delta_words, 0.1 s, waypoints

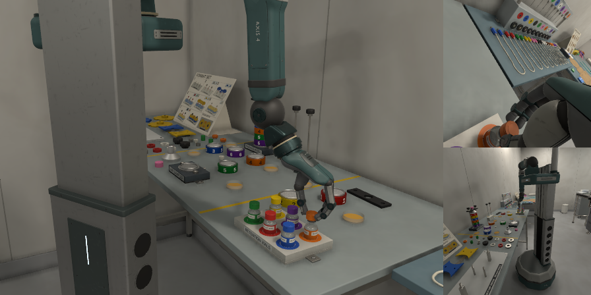R 202 359 774, 0 100 0, 81 0 -58, 18, tips 15 30 124, 24 62 126, 6 63 125. Base. Camera 444, 0 27 96, 100 -1 0

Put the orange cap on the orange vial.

R down 10 away 1 tipaway 0 close 14t501509498i499494498m500497499 B500500499
